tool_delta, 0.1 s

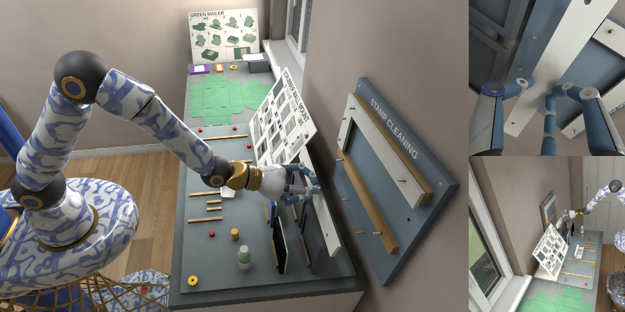R 173 562 488, 94 33 5, 33 -94 3, 26, tips 0 -31 146, 8 13 141, -9 13 141. Base. Camera 801, -3 67 74, 100 4 0

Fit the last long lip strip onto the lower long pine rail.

R493516536481502500485t500519493i496490496m504490496 B500500500
